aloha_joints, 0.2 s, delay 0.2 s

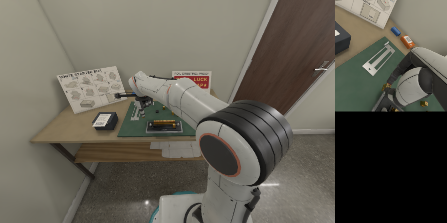R joints -31 6 99 -29 50 17, 589 291 108, -6 0 -100, 98 17 -6, 0, tips 21 52 176, 23 81 177, 9 63 90, -14 59 80, -31 59 73. Torso joints 313. Base. Head -3 40. Camera 26 154 590, 77 -3 -64, -4 -100 0
[-0.535, 0.109, 1.736, -0.511, 0.880, 0.289, 0.00, 0.021, 0.052, 0.176, 0.023, 0.081, 0.177, 0.009, 0.063, 0.090, -0.014, 0.059, 0.080, -0.031, 0.059, 0.073, 0.313, 0.000, 0.000, 0.000, -0.044, 0.697]

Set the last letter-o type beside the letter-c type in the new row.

[-0.612, 0.148, 1.682, -0.899, 1.265, 0.896, 0.00, 0.023, 0.065, 0.172, 0.024, 0.068, 0.173, 0.009, 0.064, 0.090, -0.015, 0.062, 0.079, -0.030, 0.059, 0.072, 0.313, 0.000, 0.000, 0.000, -0.044, 0.697]
